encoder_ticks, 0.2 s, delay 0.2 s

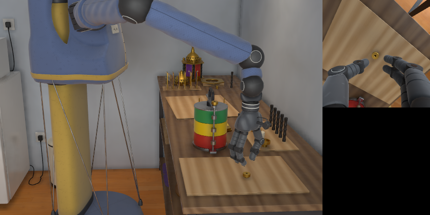R joints 106 54 -133 75 -64 16 -115, 815 -654 88, -1 0 -100, -70 -72 1, 38, tips 0 -31 177, 15 29 178, -15 29 178. Torso joints 744. Base. Camera 754 -2024 677, -17 94 -29, 98 18 0
3254,2663,536,2897,1323,2232,739,38,0,-31,177,15,29,178,-15,29,178,744,0,0,2048

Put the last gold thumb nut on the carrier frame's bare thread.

3235,2667,557,2894,1323,2216,731,38,0,-31,177,15,30,178,-15,30,178,746,0,0,2048
